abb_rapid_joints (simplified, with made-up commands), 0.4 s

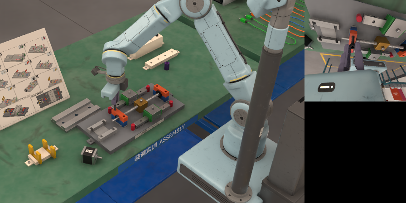R joints -6 34 34 108 -40 54 -164, 477 242 110, 0 -1 -100, 40 -91 0, 11. Torso joints 525. Base. Camera -554 1141 1217, 53 -56 -63, -70 -71 4
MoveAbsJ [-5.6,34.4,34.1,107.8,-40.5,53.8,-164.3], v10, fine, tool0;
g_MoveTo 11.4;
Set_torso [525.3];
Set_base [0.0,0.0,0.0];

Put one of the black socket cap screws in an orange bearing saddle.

MoveAbsJ [-6.0,35.2,33.6,108.3,-40.9,52.4,-163.1], v30, fine, tool0;
g_MoveTo 0.3;
Set_base [0.0,-0.2,0.0];
